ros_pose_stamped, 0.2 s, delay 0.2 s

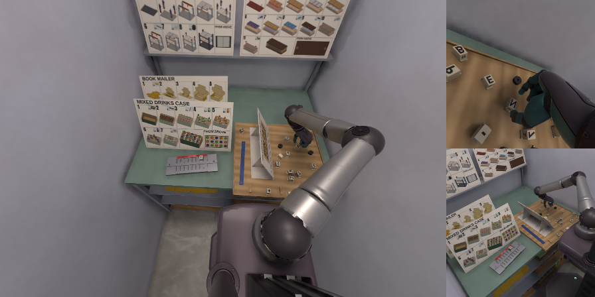R 564 -265 66, 0 0 -100, -41 -91 0, 23, tips 15 20 124, 15 73 125, 7 43 74, -10 40 66, -21 39 59. Base. Head 3 57. Camera 12 155 842, 54 3 -84, 5 -100 0
pose: {position: {x: 0.5639, y: -0.2655, z: 0.0663}, orientation: {x: -0.978, y: 0.210, z: 0.002, w: 0.001}}
gripper: {position: 0.0229}
thumb: {thumb_x: 0.0151, thumb_y: 0.0203, thumb_z: 0.1237}
index: {index_x: 0.0152, index_y: 0.0732, index_z: 0.1252}
middle: {middle_x: 0.0065, middle_y: 0.0434, middle_z: 0.0738}
ring: {ring_x: -0.0102, ring_y: 0.0404, ring_z: 0.0662}
little: {little_x: -0.0210, little_y: 0.0390, little_z: 0.0595}
base: {forward: 0.0000, left: 0.0000, turn_left: 0.000}
head: {pan: 0.048, tilt: 1.001}

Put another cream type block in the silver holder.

pose: {position: {x: 0.5632, y: -0.2652, z: 0.0366}, orientation: {x: -0.979, y: 0.203, z: 0.002, w: 0.001}}
gripper: {position: 0.0228}
thumb: {thumb_x: 0.0152, thumb_y: 0.0203, thumb_z: 0.1237}
index: {index_x: 0.0152, index_y: 0.0731, index_z: 0.1251}
middle: {middle_x: 0.0065, middle_y: 0.0434, middle_z: 0.0740}
ring: {ring_x: -0.0103, ring_y: 0.0405, ring_z: 0.0663}
little: {little_x: -0.0207, little_y: 0.0388, little_z: 0.0594}
base: {forward: -0.0001, left: 0.0002, turn_left: 0.000}
